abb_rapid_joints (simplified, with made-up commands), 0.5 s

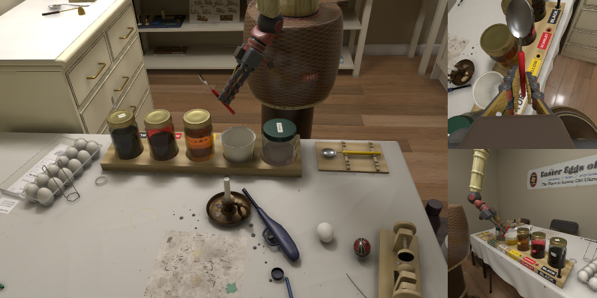R joints 42 19 47 128 24 -54 25, 262 -330 189, 20 -62 -76, -98 -10 -17, 11. Torso joints 358. Camera 1325 -535 837, -77 14 -63, 22 97 -6
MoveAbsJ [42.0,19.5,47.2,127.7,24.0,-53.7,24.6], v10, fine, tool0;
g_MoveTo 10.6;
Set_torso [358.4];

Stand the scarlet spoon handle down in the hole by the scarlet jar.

MoveAbsJ [60.6,29.6,54.2,113.1,11.7,-73.2,11.3], v300, fine, tool0;
g_MoveTo 0.0;
